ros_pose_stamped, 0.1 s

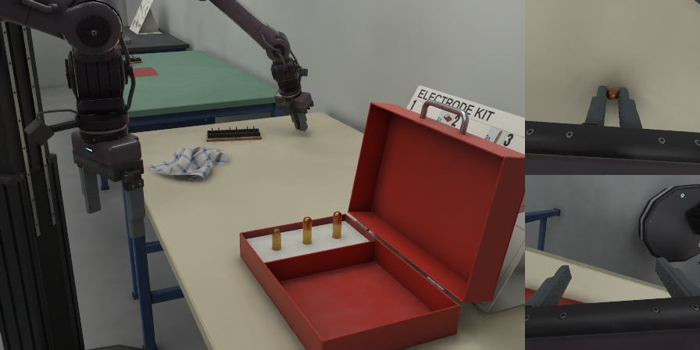R 336 -335 992, 0 0 -100, -87 50 0, 110. L 394 704 845, 17 38 -91, 91 -40 0, 15. Base. Camera 747 -990 1333, -26 90 -35, 96 27 -1
right_pose: {position: {x: 0.3360, y: -0.3349, z: 0.9922}, orientation: {x: -0.502, y: 0.865, z: 0.000, w: 0.000}}
right_gripper: {position: 0.1100}
left_pose: {position: {x: 0.3945, y: 0.7038, z: 0.8452}, orientation: {x: -0.818, y: -0.533, z: -0.180, w: 0.117}}
left_gripper: {position: 0.0148}
base: {forward: 0.0000, left: 0.0000, turn_left: 0.000}

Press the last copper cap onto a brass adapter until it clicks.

right_pose: {position: {x: 0.3355, y: -0.3347, z: 0.9926}, orientation: {x: -0.502, y: 0.865, z: 0.000, w: 0.001}}
left_pose: {position: {x: 0.3972, y: 0.6819, z: 0.8739}, orientation: {x: -0.831, y: -0.516, z: -0.176, w: 0.112}}
left_gripper: {position: 0.0000}
base: {forward: 0.0001, left: 0.0000, turn_left: 0.000}
